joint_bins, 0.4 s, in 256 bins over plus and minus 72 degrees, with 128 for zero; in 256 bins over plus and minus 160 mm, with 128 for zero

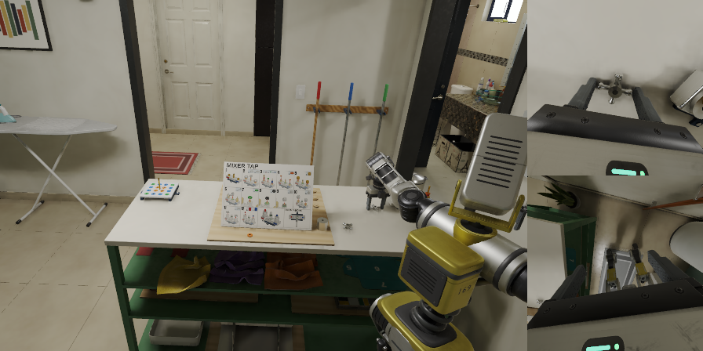R joints 108 13 -87 90 108 -97 79, 405 8 263, 0 0 -100, 0 -100 0, 110. L joints -65 106 19 53 128 -59 40, 334 669 13, 0 0 -100, 97 -23 0, 66. Torso joints 445. Base. Camera -832 -479 927, 37 82 -44, 92 -40 3

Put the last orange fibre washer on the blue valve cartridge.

128 128 128 128 128 128 128 255 167 109 130 144 87 106 140 153 129 128 128 128
